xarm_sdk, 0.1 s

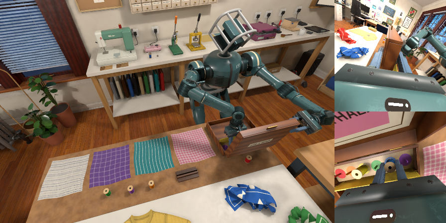R 533 -149 61, 22 -1 -98, -1 -100 1, 27. L 625 49 248, -1 -100 0, -98 1 18, 40. Base. Camera 977 -615 864, -71 13 -69, 24 97 -6
right.set_servo_cartesian([532.7, -149.3, 61.4, 179.7, -12.5, -0.6])
right.set_gripper_position(210)
left.set_servo_cartesian([624.7, 49.3, 247.6, 89.7, -79.7, -0.5])
left.set_gripper_position(306)
base.move(0.0, 0.0, 0.0)

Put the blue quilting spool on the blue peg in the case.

right.set_gripper_position(318)
left.set_servo_cartesian([624.7, 49.2, 247.6, 89.9, -79.7, -0.6])
base.move(0.0, -0.2, 0.0)
